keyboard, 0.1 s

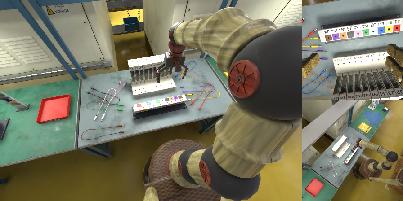R 113 562 486, 0 100 1, -99 0 -14, 132. Base. Camera 928, 0 86 52, 100 0 0

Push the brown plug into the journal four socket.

> a19 f14 s10 e4 x40
